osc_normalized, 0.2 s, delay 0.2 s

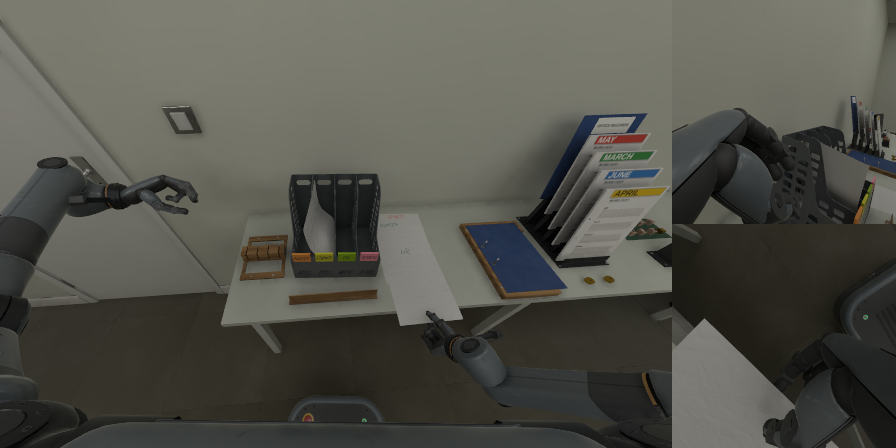R 382 -295 4, 90 24 -37, -36 -9 -93, 16, tips 17 24 123, 25 69 125, 6 44 75, -13 40 66. L 569 406 331, -16 -80 -57, -81 44 -39, 22, tips 16 -27 123, 25 -66 124, 6 -66 125, -13 -40 66. Base. Head 1 48. Camera 128 1 743, 67 1 -74, 1 -100 0

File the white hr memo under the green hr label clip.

[0.000, 0.000, 0.000, 0.000, 0.000, 0.000, 0.84, 0.000, 0.006, 0.000, -0.001, -0.017, -0.001, 0.000, 0.000, 0.000, 0.000, 0.000, 0.000, 0.000, 0.000, 0.000, 0.000, 0.000, 0.000, 0.54, 0.000, 0.000, 0.000, 0.000, 0.000, 0.000, 0.000, 0.000, 0.000, 0.000, 0.000, 0.000, 0.000, 0.000, 0.000, 0.000, 0.000]
